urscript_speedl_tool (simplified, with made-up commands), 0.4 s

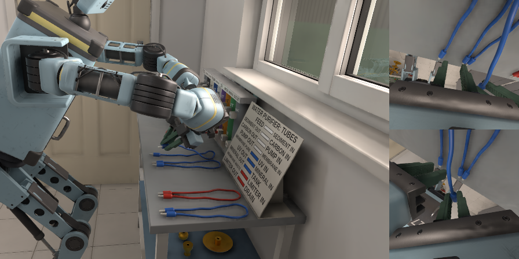R -58 434 1000, -71 67 20, 42 64 -65, 13. L -70 463 1069, -45 86 -22, 35 -5 -93, 28. Base. Camera 524, 3 35 94, 100 -8 0

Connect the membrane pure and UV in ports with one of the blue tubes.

right: speedl(in_tool([-0.042, 0.052, -0.022, -0.04, -0.01, 0.04]), a=5)
right: rq_move(254)
left: speedl(in_tool([-0.037, -0.074, 0.020, 0.41, 0.02, 0.46]), a=5)
left: rq_move(190)
set_base([0.000, 0.000, 0.000])
